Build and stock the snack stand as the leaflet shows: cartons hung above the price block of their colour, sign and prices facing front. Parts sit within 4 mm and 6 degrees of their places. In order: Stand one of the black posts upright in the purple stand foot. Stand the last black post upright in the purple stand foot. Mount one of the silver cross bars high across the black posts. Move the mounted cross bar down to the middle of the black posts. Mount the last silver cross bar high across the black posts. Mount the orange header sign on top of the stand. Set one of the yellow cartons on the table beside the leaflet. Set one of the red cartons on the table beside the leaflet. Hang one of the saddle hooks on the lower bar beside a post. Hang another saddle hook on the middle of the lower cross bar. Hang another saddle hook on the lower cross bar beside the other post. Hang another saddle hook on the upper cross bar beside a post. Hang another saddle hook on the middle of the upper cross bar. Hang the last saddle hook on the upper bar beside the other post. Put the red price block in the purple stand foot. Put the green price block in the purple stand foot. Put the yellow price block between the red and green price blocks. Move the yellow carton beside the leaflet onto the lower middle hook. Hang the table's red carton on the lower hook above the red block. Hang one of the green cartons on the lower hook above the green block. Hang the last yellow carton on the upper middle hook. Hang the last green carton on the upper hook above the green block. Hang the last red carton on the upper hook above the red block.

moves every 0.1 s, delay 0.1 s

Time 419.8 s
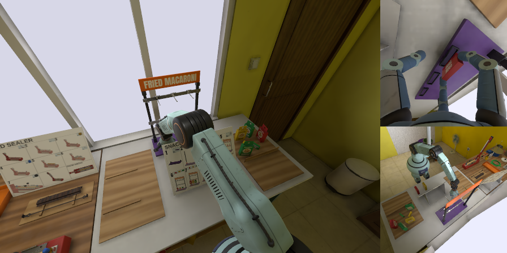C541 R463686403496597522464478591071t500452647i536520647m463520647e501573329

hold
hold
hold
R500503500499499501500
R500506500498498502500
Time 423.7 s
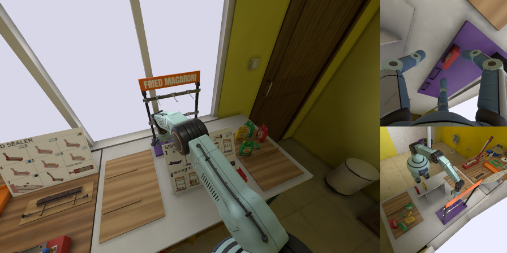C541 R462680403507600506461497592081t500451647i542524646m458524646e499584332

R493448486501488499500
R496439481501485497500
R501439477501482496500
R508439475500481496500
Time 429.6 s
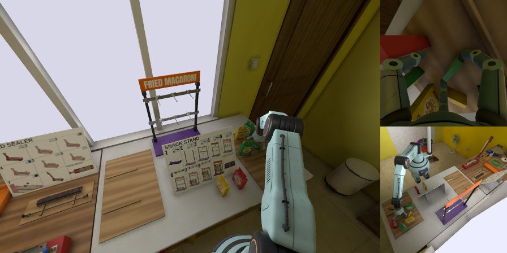C541 R623691420524594524432534436079t500451647i541524646m459523646e579583339

Ri494496500m506497500
Rm506498500
Ri494498500
hold
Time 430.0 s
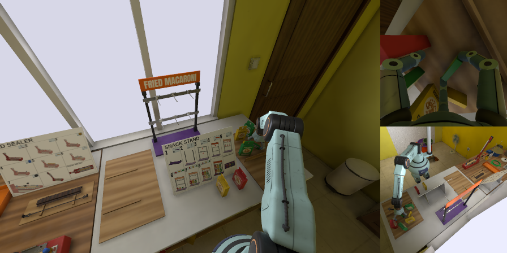C541 R623691420524594524432534436071t500452647i536520647m464520647e579583339

hold
hold
R500497500
R500494500
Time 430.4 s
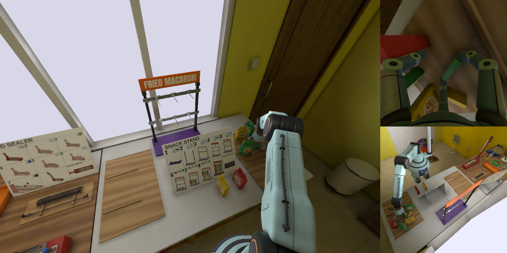C541 R623691420524594524432534436071t500451647i536519647m464520647e579583339

R500487500
R500481500
R499475503501501500500
R498473505502502500500
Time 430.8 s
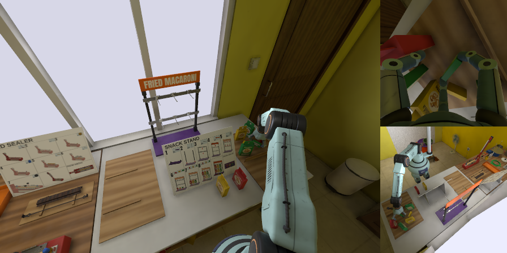C541 R623684420524594524431534436071t500451647i536519647m464520647e578579338

R498477505502502500500
R498484504502502501500
R499493503
hold
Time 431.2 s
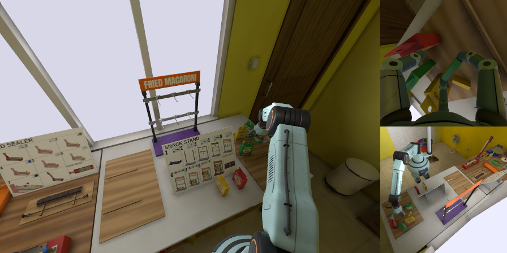C541 R622676422524593527429536439071t500451647i536519647m464520647e577573337

hold
hold
R497491504502502500500
R493480509505507501500
R486463515510515504500
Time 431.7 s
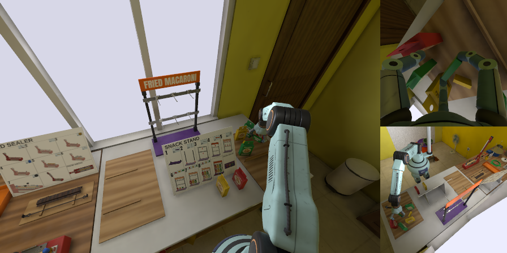C541 R621674423524593527429536440071t500451647i536519647m464520647e577573336

R480450520515522508500
R478448521517527511500
R478455519517529513500
R481463516516530515500
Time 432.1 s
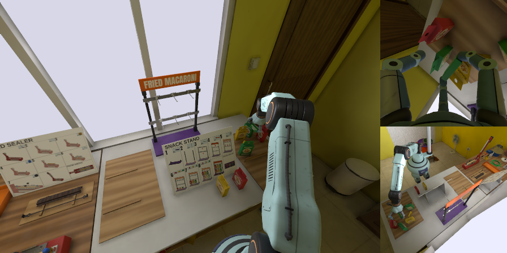C541 R614655431525589538411537472071t500451647i536519647m464520647e571562334

R483470513515530517500
R485477510515530518500
R487482508514530518500
R489486507513529519500
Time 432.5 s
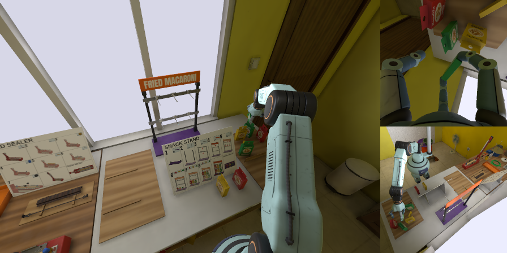C541 R606642437524585547403515521071t500451647i536519647m464520647e567556331

R490490507512527519500
R490494506511527520500
R490497504511528521500
R491499504511529522500
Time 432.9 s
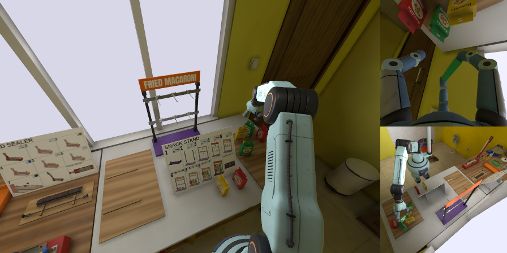C541 R602637440521582553422482559071t500451647i536519647m464520647e565553330

R491501503510529522500
R491503503509529523500
R491505503508528523500
R490508502508528523500
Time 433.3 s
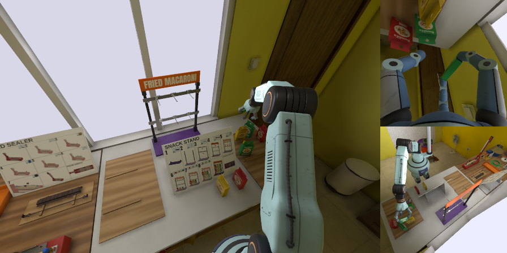C541 R598637442518581556464452580071t500451647i536519647m464520647e564553330

R490509502507528523500
R488510501507528524500
R487512501506528524500
R486513500505529524500
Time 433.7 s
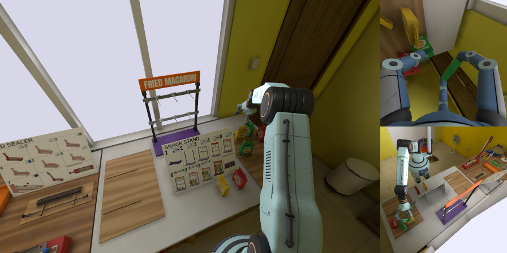C541 R593641443515580558519440578071t500451647i536519647m464520647e563553330

R485514500504528524500
R483515500504528525500
R481516499504528525500
R478516498503529525500
